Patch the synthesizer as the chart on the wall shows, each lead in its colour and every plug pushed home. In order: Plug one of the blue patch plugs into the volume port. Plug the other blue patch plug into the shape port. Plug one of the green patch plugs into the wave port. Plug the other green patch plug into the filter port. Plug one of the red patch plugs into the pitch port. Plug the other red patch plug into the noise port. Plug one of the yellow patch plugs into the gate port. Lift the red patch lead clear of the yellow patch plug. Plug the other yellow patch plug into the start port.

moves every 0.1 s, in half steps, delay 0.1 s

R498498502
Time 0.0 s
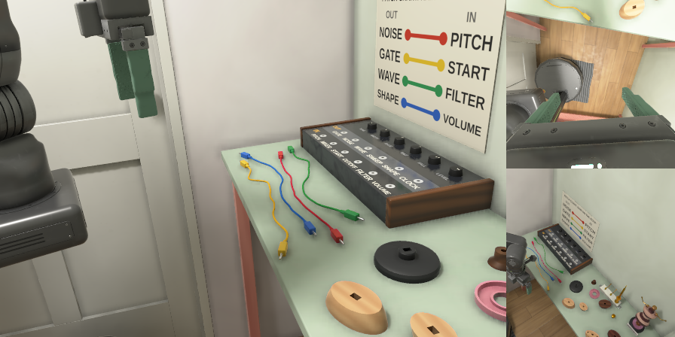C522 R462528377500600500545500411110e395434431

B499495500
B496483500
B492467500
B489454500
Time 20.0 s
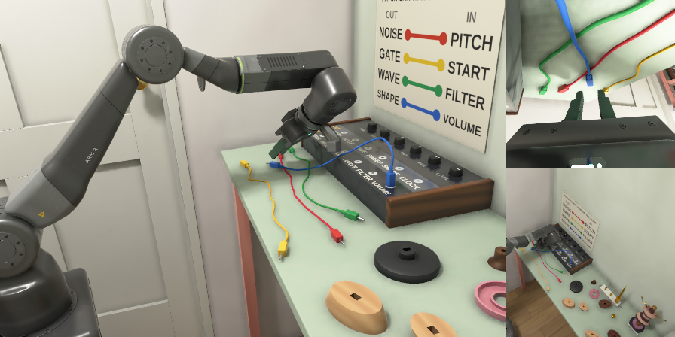C522 R507591492446571545435500424025e452519445

R500498498
R498500498500500500495
R496506501
R494512503
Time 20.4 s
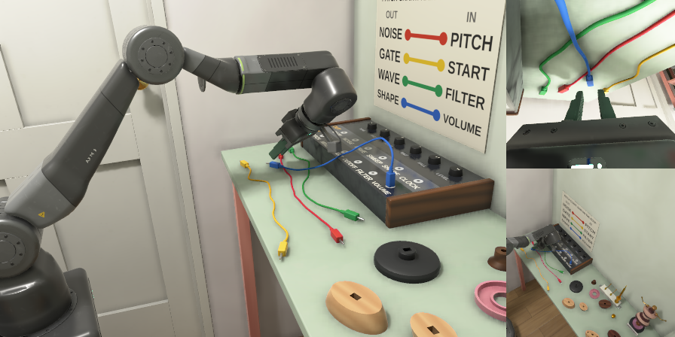C522 R507591492446571545435500424025e452519445

R492522503500498500500
R492528503
R493526505
R494518503500500498500
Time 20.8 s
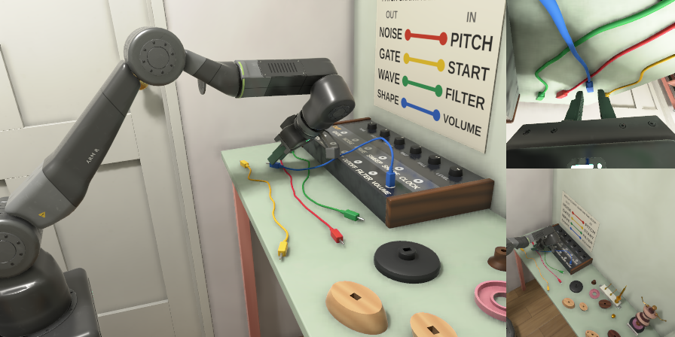C522 R506596493445571545436499423023e452521446

R496508501
hold
hold
R498500500500500500480
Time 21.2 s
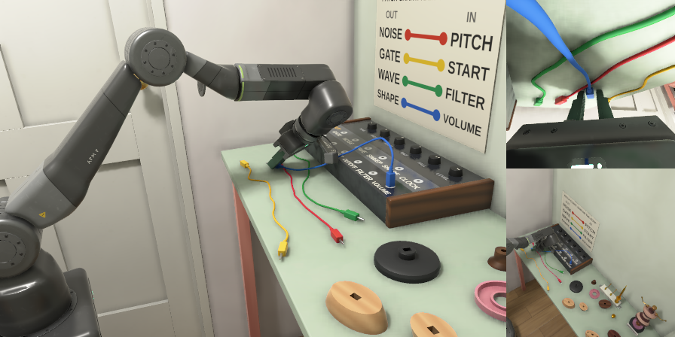C522 R505598493446571545436500423020e452520446

hold
hold
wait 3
R496492499500500498500
R493482495497498496500
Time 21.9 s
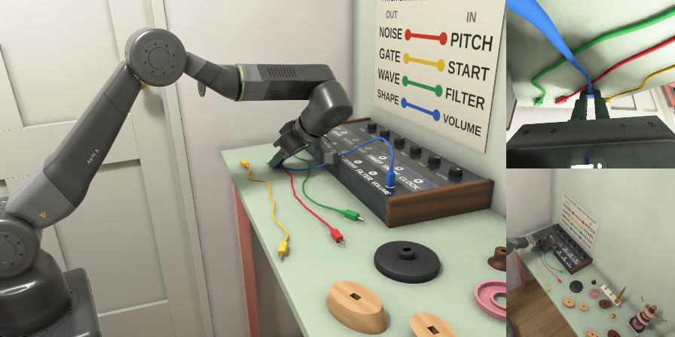C522 R505598493446571545436500423012e452521446

R485460492492498489500
R480440487487498482500
R483422478482498474500
R492416471478498471500
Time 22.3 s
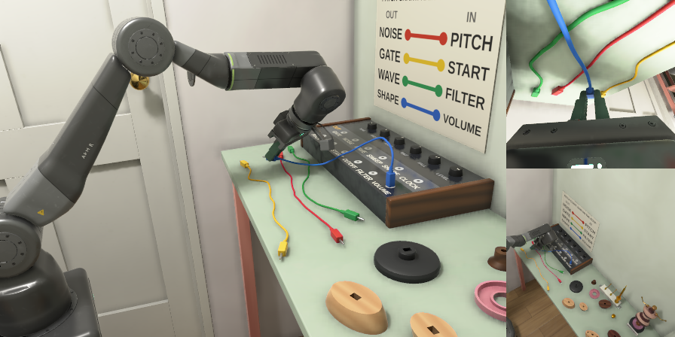C522 R503590492451577541437501422012e446514445

R511420464476498469500
R531430459476498469500
R554446454477498467500
R568458450477496467500
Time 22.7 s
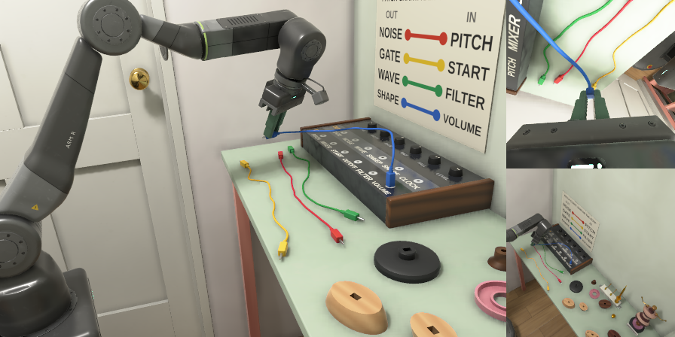C522 R505574485469592526438502421012e435505444

R576470449475496467500
R580476449475498467500
R582478450475498467500
R584478450477498467500
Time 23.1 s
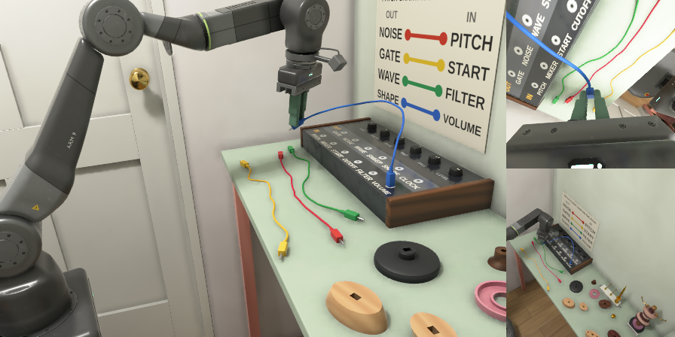C522 R521567474492599509441502420012e436506444

R584480450477496467500
R584480450475496467500
R582484450475498467500
R584488450475498465500
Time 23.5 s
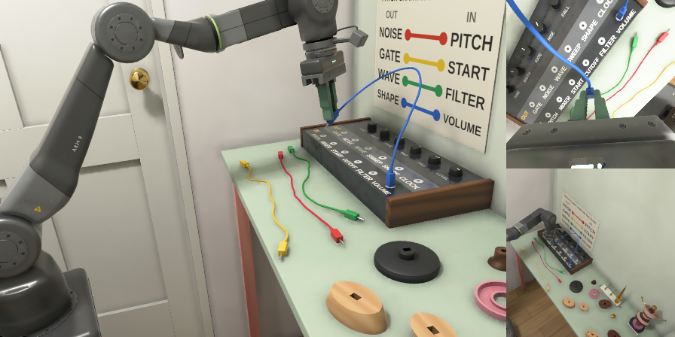C522 R539562464515598492443502418012e441510445

R582498450477496465500
R578512453477496467500
R571532456475498467500
R559550462475498467500
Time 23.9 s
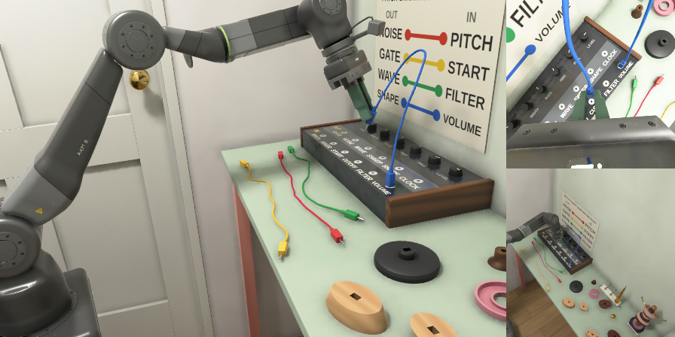C522 R557561453539589476445502416012e445513445

R543564472480498470500
R528566480482498474500
R514552488487498482500
R505532495493498491500
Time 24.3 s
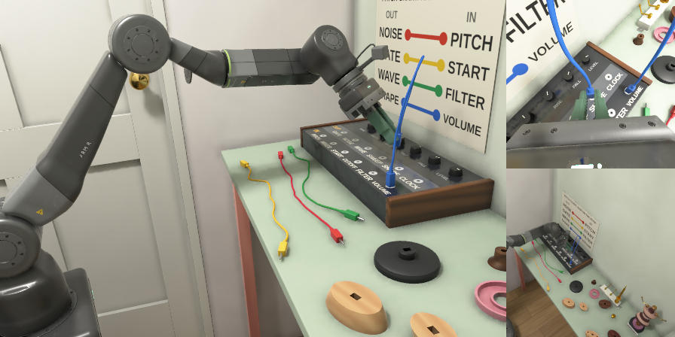C522 R567573447556574464446500416012e447514445

R500514498497498496500
hold
hold
hold
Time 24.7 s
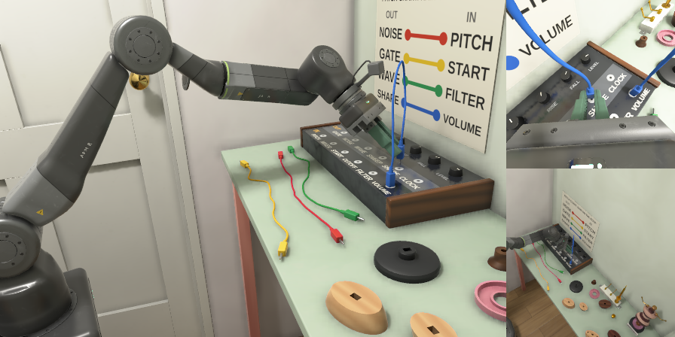C522 R568578446560570462447500415012e447515445

hold
hold
hold
hold
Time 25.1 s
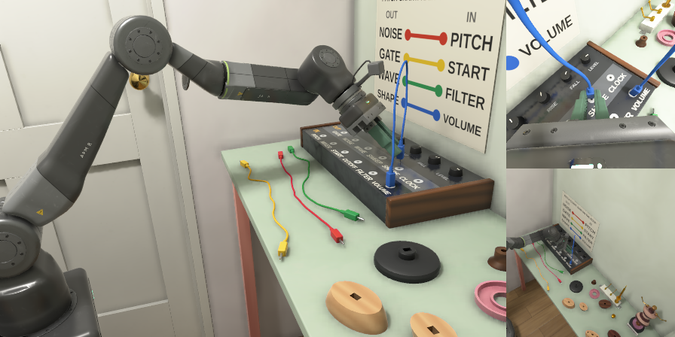C522 R568578446560570462447500415012e447515445

R498502498
R498506498
R498512500
R498514500
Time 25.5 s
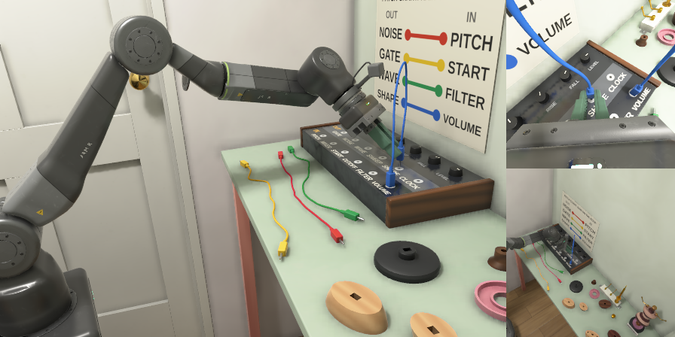C522 R568579446560570462447500415012e447515445

R498516500
R498518498
R500522498
R500526498502500502500
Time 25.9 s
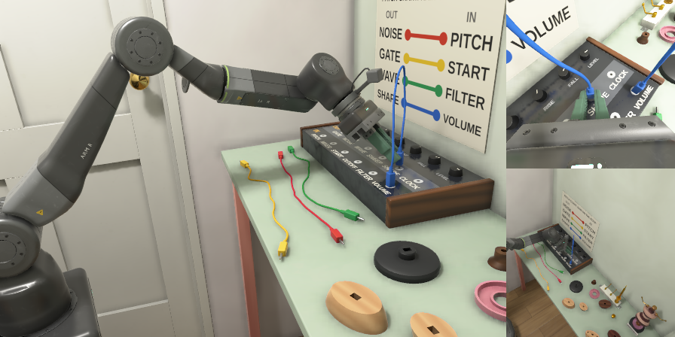C522 R568582446561570462447500415012e448515445

R500526498503500504500
R502530498
hold
hold
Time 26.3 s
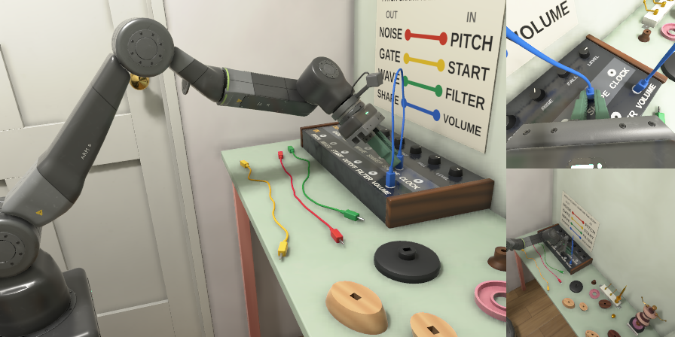C522 R568583446561570462447500415012e448516446

hold
R500508498
R498498498500500502500
R498494498
hold
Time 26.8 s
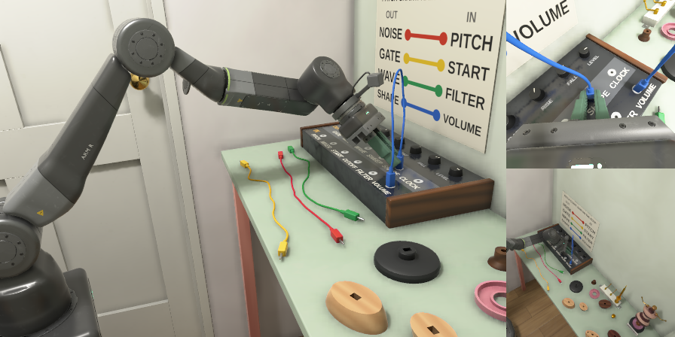C522 R568583446560571462447500415012e448516445

hold
hold
R498498500500500498510
R498500500
hold
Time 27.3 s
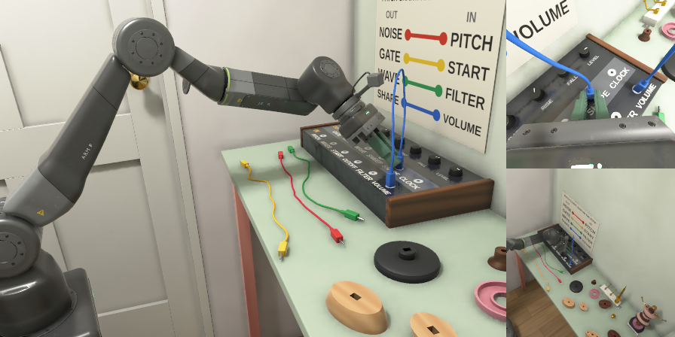C522 R568583446560570463447500415012e448516445

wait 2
R498498498
hold
R496496501
R494492503
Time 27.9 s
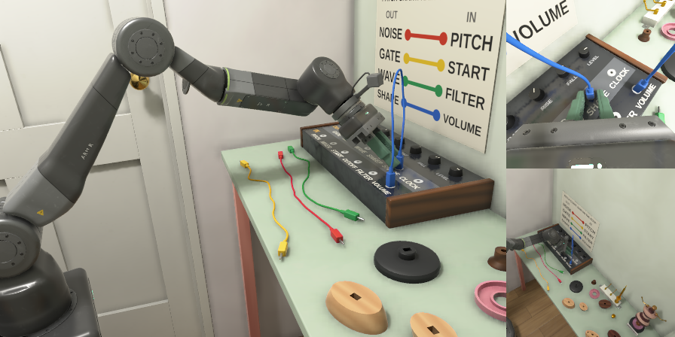C522 R568583446560570462447500415022e448516445

R491488505
R481482511502502502500
R472478516
R461474524509504505500
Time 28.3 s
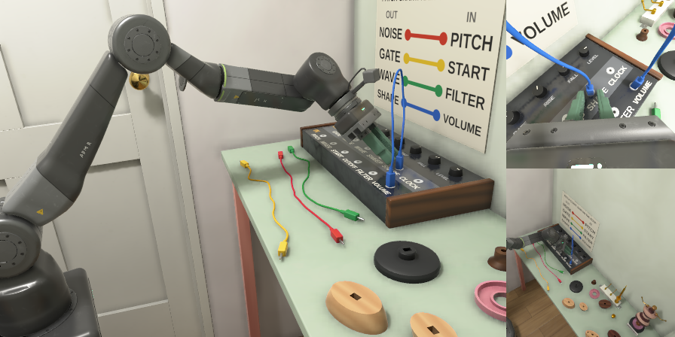C522 R565581448560571463447500415022e446514446

R452474529516508510500
R444474534522514515500
R439478539527516518503
R437482541529518520500
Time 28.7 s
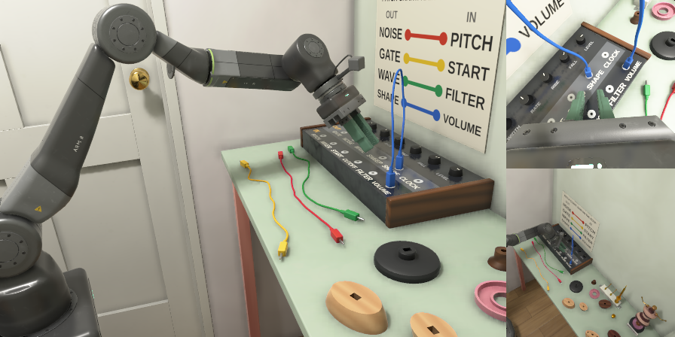C522 R555576454551580468440506420022e440510446

R438486545529518520500
R442490550531518520500
R445494552531518520500
R449498557531516522500
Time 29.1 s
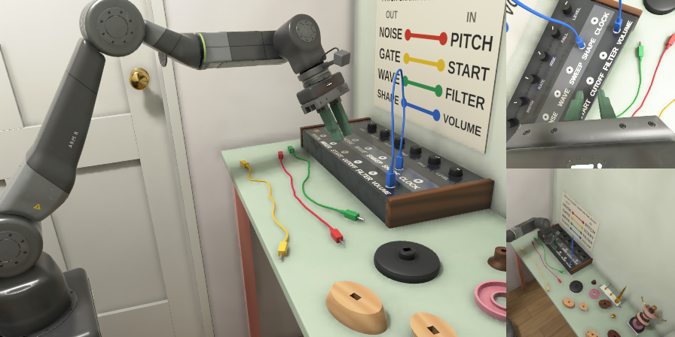C522 R542573464535592481429513431025e435506447

R454500561529516522500
R460504564529518520500
R465508567531518520500
R467510569531518520500
